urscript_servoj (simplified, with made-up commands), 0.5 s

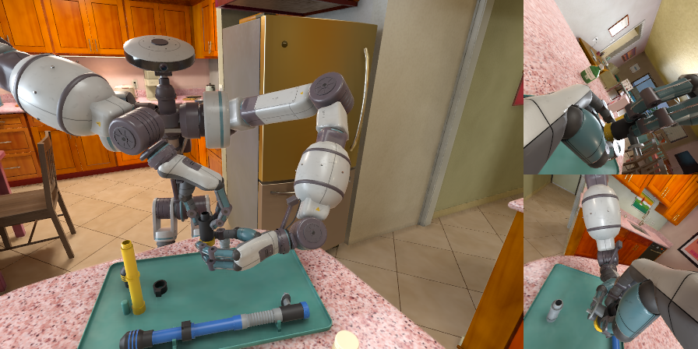R joints 138 21 -122 104 129 -28 -14, 609 143 231, 1 5 -100, 26 96 5, 22, tips 22 35 153, 29 75 154, 6 79 153. L joints -49 134 24 99 45 58 133, 615 145 168, -50 -86 -4, -86 49 13, 19, tips 22 -37 152, 32 -84 155, 6 -69 150. Torso joints 542. Camera 1204 165 585, -91 17 -38, 17 98 2
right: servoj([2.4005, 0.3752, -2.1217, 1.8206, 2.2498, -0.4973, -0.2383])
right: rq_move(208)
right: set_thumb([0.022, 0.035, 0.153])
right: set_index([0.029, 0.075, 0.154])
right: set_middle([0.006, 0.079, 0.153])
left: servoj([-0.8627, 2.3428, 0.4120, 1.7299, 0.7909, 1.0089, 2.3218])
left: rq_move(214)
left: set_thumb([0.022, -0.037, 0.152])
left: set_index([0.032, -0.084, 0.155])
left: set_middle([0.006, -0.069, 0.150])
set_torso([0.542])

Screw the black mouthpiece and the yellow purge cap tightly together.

right: servoj([2.7414, 0.1040, -2.4831, 1.9445, 2.0008, -0.1301, 0.6259])
right: rq_move(240)
right: set_thumb([0.027, 0.069, 0.141])
right: set_index([0.029, 0.054, 0.146])
right: set_middle([0.007, 0.066, 0.148])
left: servoj([-0.8630, 2.3409, 0.4143, 1.7325, 0.7928, 1.0064, 2.3162])
left: rq_move(246)
left: set_thumb([0.029, -0.066, 0.142])
left: set_index([0.030, -0.055, 0.145])
